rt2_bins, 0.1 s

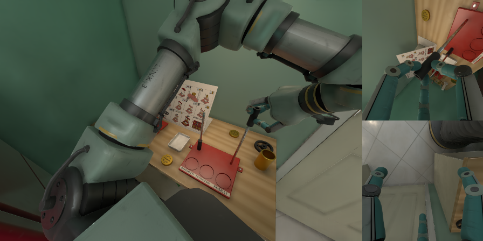R 399 -289 147, 0 0 -100, 37 93 0, 142, tips 0 -82 147, 71 41 147, -71 41 147. L 481 100 326, 44 57 -70, -43 -55 -72, 24, tips 0 28 147, 15 -3 145, -15 -3 146. Base. Head 44 39. Camera 87 57 552, 56 53 -64, 69 -72 0

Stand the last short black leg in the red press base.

0 128 128 128 128 128 128 0 128 128 128 128 128 128 128 128 128 128 128 126 128 128 128 238 128 128 128 128 128 128 128 128 128 128 128 128 128 128
